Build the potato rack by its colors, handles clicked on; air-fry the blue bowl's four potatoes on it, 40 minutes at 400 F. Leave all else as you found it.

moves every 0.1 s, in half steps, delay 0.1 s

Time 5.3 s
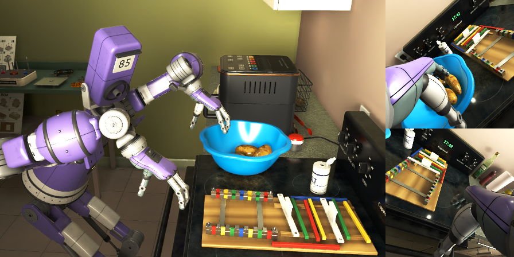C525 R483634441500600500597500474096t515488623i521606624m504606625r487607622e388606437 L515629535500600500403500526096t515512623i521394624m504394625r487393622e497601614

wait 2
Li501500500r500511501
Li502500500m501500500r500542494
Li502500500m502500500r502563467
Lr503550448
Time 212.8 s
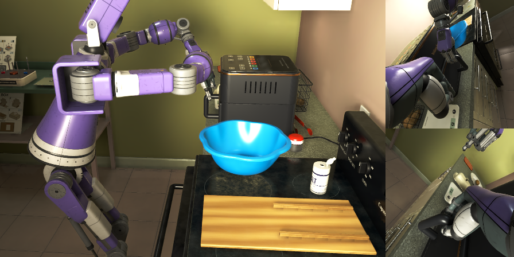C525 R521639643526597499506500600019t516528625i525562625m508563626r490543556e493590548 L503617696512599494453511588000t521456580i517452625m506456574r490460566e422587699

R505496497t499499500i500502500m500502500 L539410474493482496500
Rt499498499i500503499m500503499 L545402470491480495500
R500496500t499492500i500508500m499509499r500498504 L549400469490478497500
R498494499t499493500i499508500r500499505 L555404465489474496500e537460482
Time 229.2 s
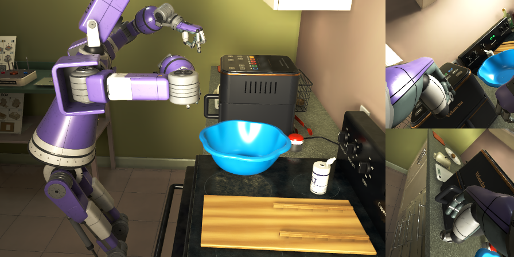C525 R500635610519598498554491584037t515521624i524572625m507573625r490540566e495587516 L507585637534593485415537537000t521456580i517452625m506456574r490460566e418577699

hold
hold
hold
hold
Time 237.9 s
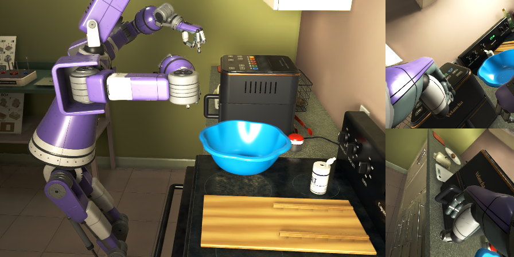C525 R500635610519598498554491584037t515521624i524572625m507573625r490540566e495587516 L507585637534593485415537537000t521456580i517452625m506456574r490460566e418577699

hold
hold
hold
hold
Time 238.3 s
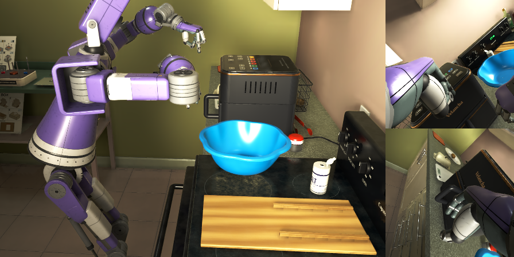C525 R500635610519598498554491584037t515521624i524572625m507573625r490540566e495587516 L507585637534593485415537537000t521456580i517452625m506456574r490460566e418577699

hold
hold
hold
hold
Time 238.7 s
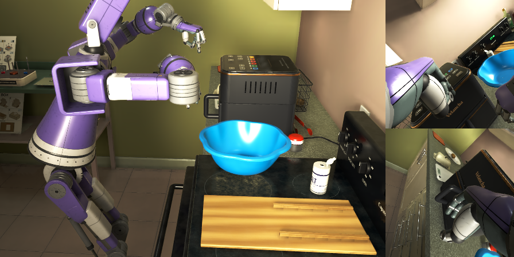C525 R500635610519598498554491584037t515521624i524572625m507573625r490540566e495587516 L507585637534593485415537537000t521456580i517452625m506456574r490460566e418577699

hold
hold
hold
hold
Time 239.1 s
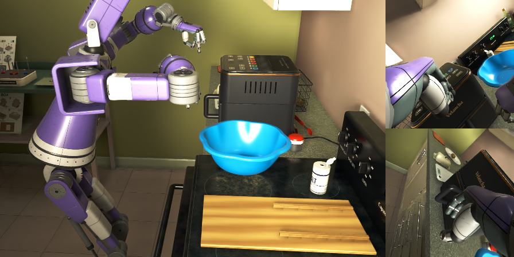C525 R500635610519598498554491584037t515521624i524572625m507573625r490540566e495587516 L507585637534593485415537537000t521456580i517452625m506456574r490460566e418577699

hold
hold
hold
hold
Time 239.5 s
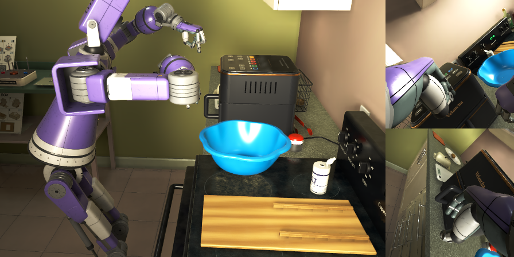C525 R500635610519598498554491584037t515521624i524572625m507573625r490540566e495587516 L507585637534593485415537537000t521456580i517452625m506456574r490460566e418577699

hold
hold
hold
hold
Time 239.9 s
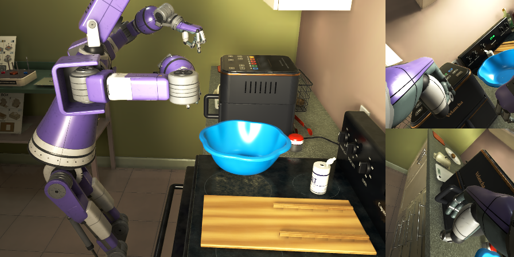C525 R500635610519598498554491584037t515521624i524572625m507573625r490540566e495587516 L507585637534593485415537537000t521456580i517452625m506456574r490460566e418577699

hold
hold
hold
hold
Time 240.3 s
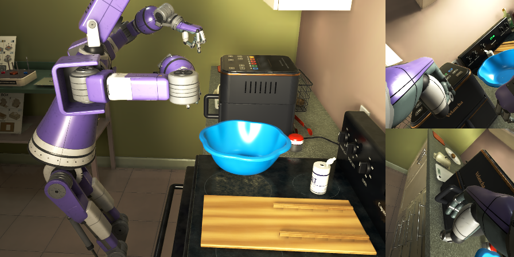C525 R500635610519598498554491584037t515521624i524572625m507573625r490540566e495587516 L507585637534593485415537537000t521456580i517452625m506456574r490460566e418577699

hold
hold
hold
hold
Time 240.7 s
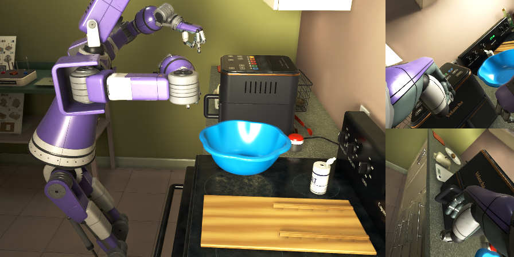C525 R500635610519598498554491584037t515521624i524572625m507573625r490540566e495587516 L507585637534593485415537537000t521456580i517452625m506456574r490460566e418577699

hold
hold
hold
hold
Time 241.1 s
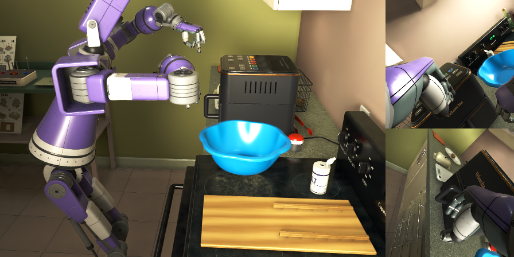C525 R500635610519598498554491584037t515521624i524572625m507573625r490540566e495587516 L507585637534593485415537537000t521456580i517452625m506456574r490460566e418577699

hold
hold
hold
hold
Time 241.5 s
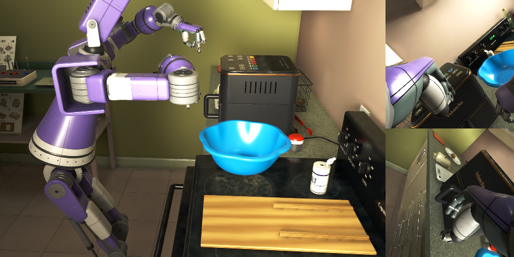C525 R500635610519598498554491584037t515521624i524572625m507573625r490540566e495587516 L507585637534593485415537537000t521456580i517452625m506456574r490460566e418577699

hold
hold
hold
hold
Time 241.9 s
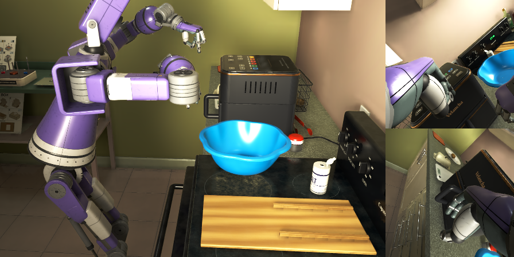C525 R500635610519598498554491584037t515521624i524572625m507573625r490540566e495587516 L507585637534593485415537537000t521456580i517452625m506456574r490460566e418577699

hold
hold
hold
hold
